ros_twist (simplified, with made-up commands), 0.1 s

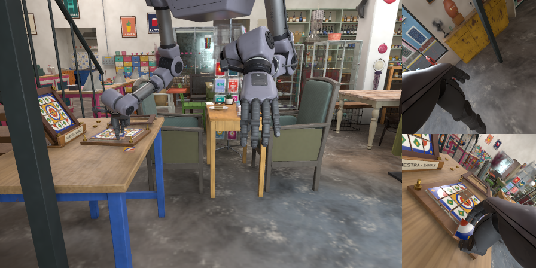R 119 -447 837, -7 -8 -99, -71 -70 11, 43, tips 15 17 124, 23 75 125, 5 76 125, -12 43 56, -28 40 50. L 280 320 1005, 0 0 -100, -86 -50 0, 96, tips 15 12 123, 26 -105 124, 5 -106 125, -16 -106 122, -40 -102 103. Base. Camera 783 589 1162, -75 -61 -27, -63 78 -1

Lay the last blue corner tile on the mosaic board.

right_twist: {linear: {x: -0.112, y: -0.036, z: -0.019}, angular: {x: -0.06, y: 0.01, z: -0.61}}
right_gripper: {position: 0.029}
right_thumb: {thumb_x: 0.000, thumb_y: 0.000, thumb_z: 0.000}
right_index: {index_x: 0.000, index_y: 0.000, index_z: 0.000}
right_middle: {middle_x: 0.000, middle_y: 0.000, middle_z: 0.000}
right_ring: {ring_x: 0.000, ring_y: 0.000, ring_z: 0.000}
right_little: {little_x: 0.000, little_y: 0.000, little_z: 0.000}
left_twist: {linear: {x: 0.000, y: 0.000, z: 0.000}, angular: {x: 0.00, y: 0.00, z: 0.00}}
left_gripper: {position: 0.096}
left_thumb: {thumb_x: 0.000, thumb_y: 0.000, thumb_z: 0.000}
left_index: {index_x: 0.000, index_y: 0.000, index_z: 0.000}
left_middle: {middle_x: 0.000, middle_y: 0.000, middle_z: 0.000}
left_ring: {ring_x: 0.000, ring_y: 0.000, ring_z: 0.000}
left_little: {little_x: 0.000, little_y: 0.000, little_z: 0.000}
cmd_vel: {linear: {x: 0.000, y: 0.000}, angular: {z: 0.00}}
